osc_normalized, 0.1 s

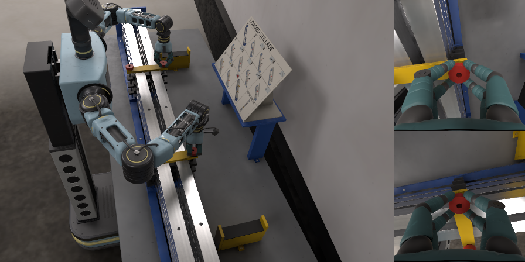R 414 -293 262, 0 0 -100, -16 -99 0, 14, tips 19 -15 130, 19 15 130, -19 15 130, -19 -16 130. L 405 308 261, 0 0 -100, 99 -13 0, 13, tips 19 14 130, 19 -15 131, -19 -16 130, -19 15 130. Base. Camera 148 -1061 1265, 23 64 -74, 97 -25 8

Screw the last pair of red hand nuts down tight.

[-0.001, -0.002, -0.001, 0.002, 0.001, -0.073, 1.00, 0.000, 0.000, 0.000, 0.000, 0.000, 0.000, 0.000, 0.000, 0.000, 0.000, 0.000, 0.000, 0.000, 0.000, 0.000, 0.000, 0.001, -0.074, 1.00, 0.000, 0.000, 0.000, 0.000, 0.000, 0.000, 0.000, 0.000, 0.000, 0.000, 0.000, 0.000, 0.000, 0.000, 0.000]
